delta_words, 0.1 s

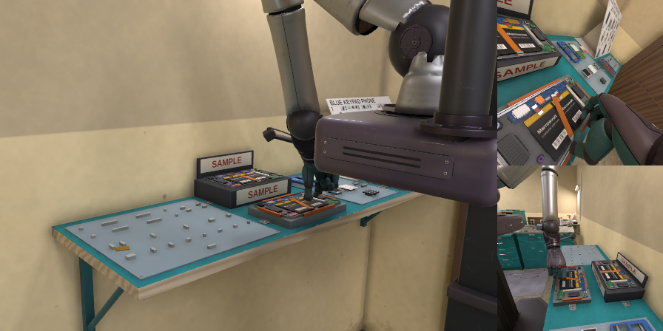R 171 317 1068, 1 100 0, 51 0 86, 11, tips 18 28 106, 18 66 108, 6 43 74, -10 40 66, -21 39 59. Base. Camera 355, 1 21 98, 100 -3 0

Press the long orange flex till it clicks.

R left 14 down 5 away 14 ccw 21 tipleft 1 open 1t500500500i500500500m500500500r500500500l500500500 B500500500
